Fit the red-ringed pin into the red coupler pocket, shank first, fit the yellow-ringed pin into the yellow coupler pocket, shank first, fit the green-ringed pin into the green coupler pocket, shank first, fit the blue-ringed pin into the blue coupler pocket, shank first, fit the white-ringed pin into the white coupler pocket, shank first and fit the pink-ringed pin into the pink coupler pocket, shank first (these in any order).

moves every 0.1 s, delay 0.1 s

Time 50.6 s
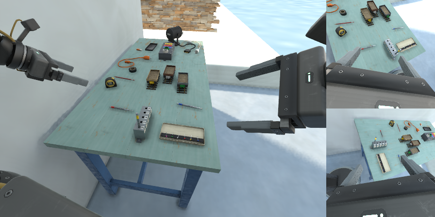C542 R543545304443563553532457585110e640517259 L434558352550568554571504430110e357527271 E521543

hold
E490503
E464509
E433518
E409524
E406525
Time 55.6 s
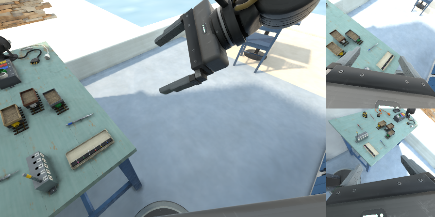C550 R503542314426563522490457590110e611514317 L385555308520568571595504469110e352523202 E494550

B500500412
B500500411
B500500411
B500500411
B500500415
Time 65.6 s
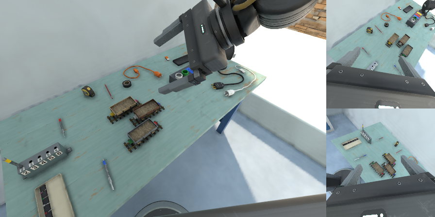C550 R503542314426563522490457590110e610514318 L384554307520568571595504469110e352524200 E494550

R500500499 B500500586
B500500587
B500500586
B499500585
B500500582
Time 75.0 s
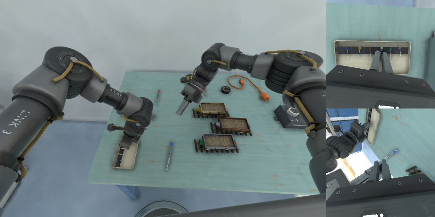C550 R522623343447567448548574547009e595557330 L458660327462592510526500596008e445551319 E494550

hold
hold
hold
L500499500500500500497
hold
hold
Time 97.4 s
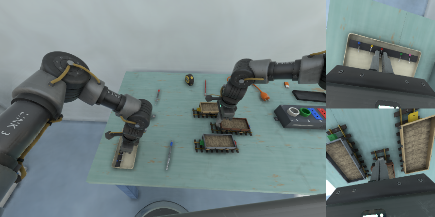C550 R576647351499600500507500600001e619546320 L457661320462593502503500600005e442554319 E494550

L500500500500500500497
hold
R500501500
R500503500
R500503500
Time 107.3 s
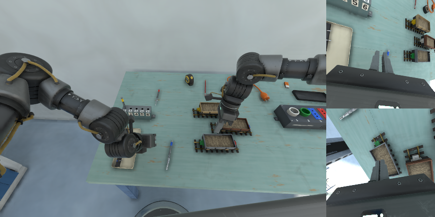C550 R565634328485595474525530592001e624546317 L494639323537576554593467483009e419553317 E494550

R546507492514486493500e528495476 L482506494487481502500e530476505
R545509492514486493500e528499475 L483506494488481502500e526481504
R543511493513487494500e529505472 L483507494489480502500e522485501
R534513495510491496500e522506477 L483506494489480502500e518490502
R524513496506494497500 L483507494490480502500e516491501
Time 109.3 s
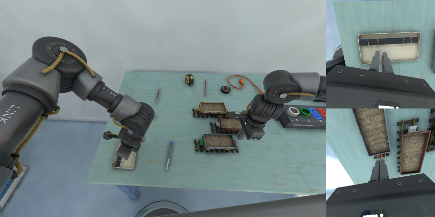C550 R592641324501600500501500600001e641547301 L463652312468594511530499595009e443545319 E494550

L492514497500491504500
L496510499
hold
L500501500500500500500
L500500499
hold
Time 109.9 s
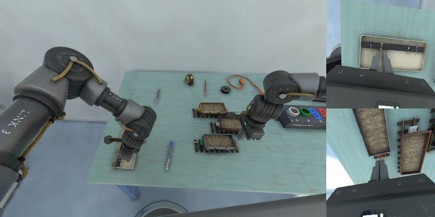C550 R592641324501600500501500600001e641547301 L460657312463593507519500598009e445551319 E494550

hold
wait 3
R500505500 L496504501
R500510500 L492507502
R501513500 L490509502500499499500
R500510501501500500500 L491508502
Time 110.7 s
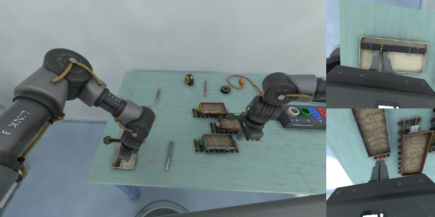C550 R592644324501600499501501600001e641548302 L458658312463593507519500598009e444552319 E494550

R500507500 L494506501
R500504500 L498504500
hold
hold
hold
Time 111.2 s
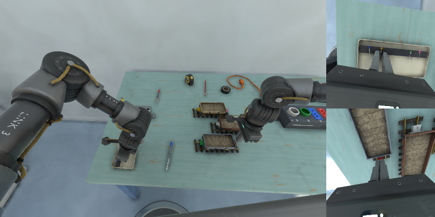C550 R593646324501600500501500600001e641550302 L457661312463593507518500598009e442554319 E494550

hold
R499500499 L499500499
R499501499
R499502500
R500502500
R500503500
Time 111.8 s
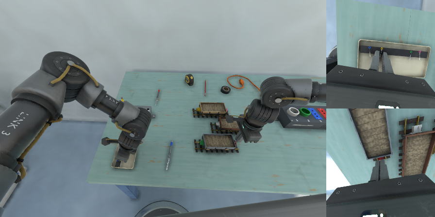C550 R592647324501600500501500600001e641550302 L457661312463593507518500598009e441554319 E494550

R500503500
hold
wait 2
L500500500500500500497
hold
hold
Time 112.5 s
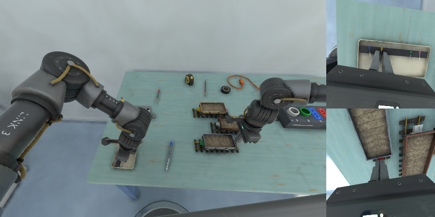C550 R592648324501600500501500600001e641551302 L457661312463593507518500598009e441554319 E494550

L500500499500500500497
R500501500
R500504500 L500498499
R500509500 L500495500
R500511500 L500489500
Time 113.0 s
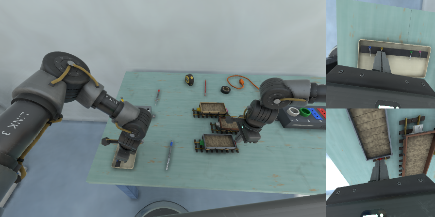C550 R592648324501600500501500600001e641551302 L457661312463593507518500598001e442554319 E494550

R500511499 L499484500
R499511500500500500507 L500483501
R500510500 L500485502
R500501501500500500507 L500501501
hold
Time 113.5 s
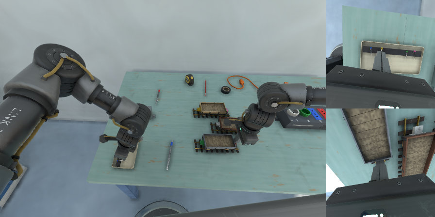C550 R593652324503600503500497600000e640553303 L457654312464593507518500598001e441548320 E494550

R500496503502500499497
hold
hold
R500499501
R501489500
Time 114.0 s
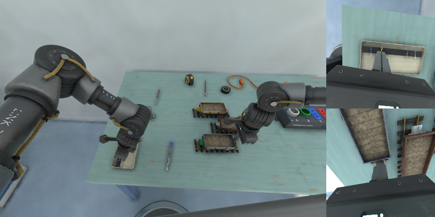C550 R593651326503600505501495600000e640553303 L457656312463593507518500598001e441550320 E494550

R503478500500500500510
R518474502500499500500 L500499500
R535479505499498501500
R550489508498497501500
R555498508498496501500 L501500500
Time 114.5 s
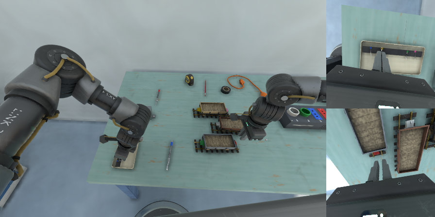C550 R596644326503600504500496600010e645549297 L457655312464593507518500598001e441550319 E494550

R556505509499496501500
R555508509499497501500
R554510508499497500500e511501480
R554514508499497500500e507501488
R553519508499496500500
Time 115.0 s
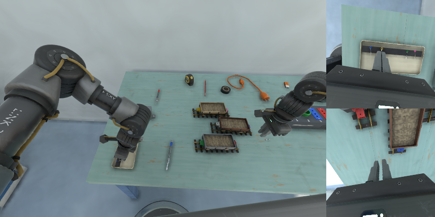C550 R621644331501600502495498600010e653549284 L457655312463593507518500598001e440550319 E494550

R548524508499497501500
R535525505499497500500
R521523503
R508514501
hold
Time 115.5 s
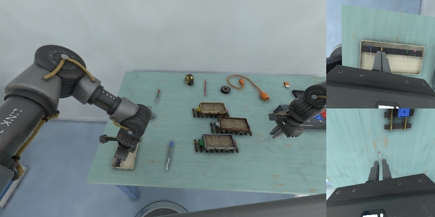C550 R643654334500600500489500599010e653552284 L457656312463593507518500598001e440550319 E494550

hold
hold
hold
hold
hold
R499506500500499501500
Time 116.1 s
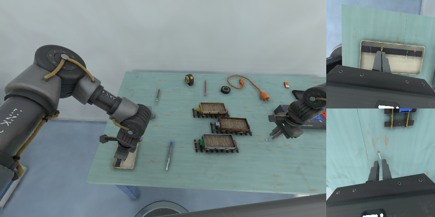C550 R644656334500600500489500599010e653553284 L457656312463593507518500598001e441550319 E494550

R499512500
R500516500500498501500
R500515500
R500511500500499500500
R500507499
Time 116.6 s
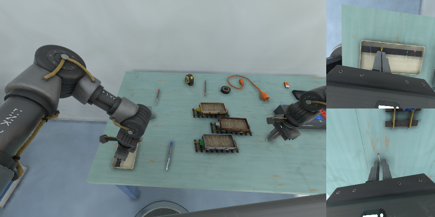C550 R644661334499600500487500599010e652555285 L457656312463593507518500598001e441550319 E494550

R500503500
R500502500
hold
hold
hold
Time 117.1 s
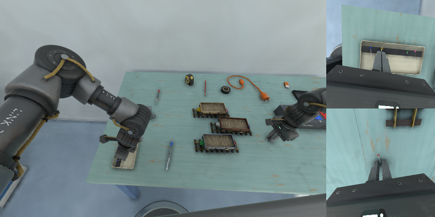C550 R644663334499600500487500599010e652556286 L457656312463593507518500598001e441550320 E494550

R500501500500500500497
hold
hold
R500502500500500500497
R500501499
R500499499
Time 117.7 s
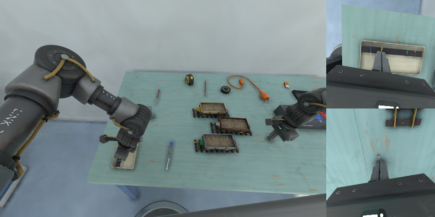C550 R644663334500600500487500599001e652556286 L457656312463593507518500598001e441550320 E494550

R500496499
R500489500
R499484500
R499482500
R499485499
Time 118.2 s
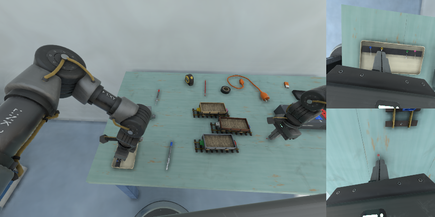C550 R644659334500600500487500599001e652555285 L457656312463593507518500598001e441550319 E494550

R500490500
hold
hold
hold
R497490500500503500500 L500498500500504498500
R491479499500506500500 L501497500500508497500
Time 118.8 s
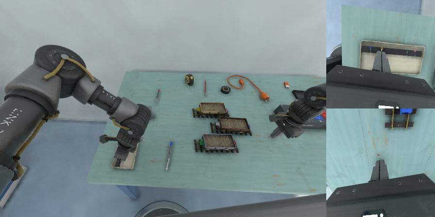C550 R644656334500600500487500599001e653553283 L457656312463593507518500598001e441550319 E494550

R478470499500510500500 L501495501501513495500
R466469498500512500500 L501494502501517494500
R457472498500513500500 L501493503502519493500
R452477498499514500500e494490512 L502493504502519493500
R449483498499514500500e491492518 L502493504503519494500
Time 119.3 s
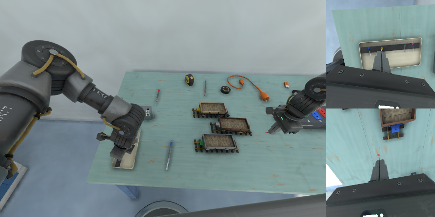C550 R635645334499600500500500600001e654549282 L457654313472595513535497593001e435547319 E494550

R448486498499514500500e488492522 L502493505503519494500
R447489497500514500500e487495523 L502493505504520495500
R447491497500514500500e483496526 L502493505504519495500e475500497
R447493497500514500500e480496529 L502494505505519496500e471508495
R446494497500515501500e476495531 L502494505505519496500
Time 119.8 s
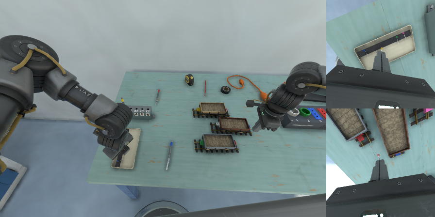C550 R611638332500600500523500597001e648546292 L458650315487596525562488578001e426544318 E494550

R446495498500515501500e471489534 L502494506505519496500
R446496497499514501500e468490535 L502494507506520496500
R447498497499514500500e464492536 L502494507507519497500
R446499497500514500500 L502495506507519497500
R446500498500514500500 L503494506508519497500
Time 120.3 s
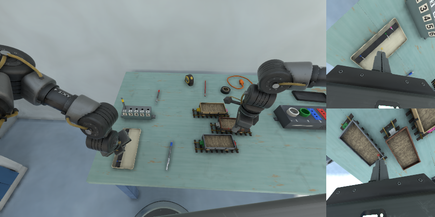C550 R584636331500600500547500588001e634543308 L459648318503593536583477550001e411547315 E494550

R446500497500514500500 L502494507508519497500
R446502497500514500500 L502494507509518498500
R446503497500514501500e450496528 L502495507509518498500
R447505497500514501500e449493525 L503495507510518498500
R447505497500515500500e446497523 L502494507511518498500
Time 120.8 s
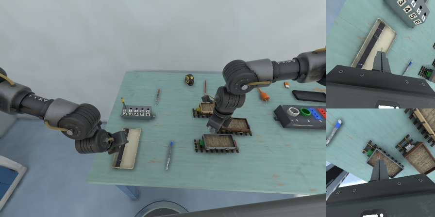C550 R559636329500600500565500576001e614543323 L461645321519587545593470520001e394552307 E494550

R447507497500515500500e448504520 L502494507511517499500
R446507497500514500500 L502494507512517499500
R447510497500514500500 L503494507512517499500
R448513497500514500500 L502495507513517499500
R448514498501514501500 L502494508513517499500
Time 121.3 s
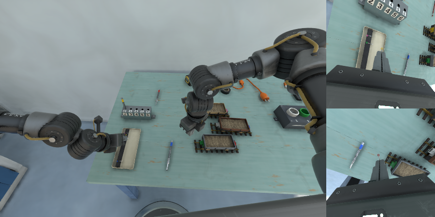C550 R534640328500600500581500558001e588545332 L462643324533579552594468489001e377564293 E494550

R449516497501514501500 L502495508514516500500
R451519497500514500500 L503494507514515500500
R453523497500514500500 L503494507515515500500
R458530498500514500500 L502494507515515500500
R463535498501514501500 L502495508516514501500e491511484
